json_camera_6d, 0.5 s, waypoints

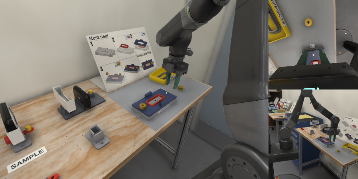R 183 -26 739, -3 85 53, 62 43 -66, 40. Base. Camera 440, 2 -85 -53
{"arm": {"position": [0.183, -0.026, 0.739], "rotation": [0.786, -0.309, 0.536, 0.618, 0.428, -0.659], "gripper": 0.040}, "base": [0.000, 0.000, 0.000]}

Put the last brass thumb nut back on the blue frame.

{"arm": {"position": [0.257, -0.047, 0.808], "rotation": [0.202, -0.515, 0.833, 0.979, 0.124, -0.160], "gripper": 0.040}, "base": [0.000, 0.000, 0.000]}
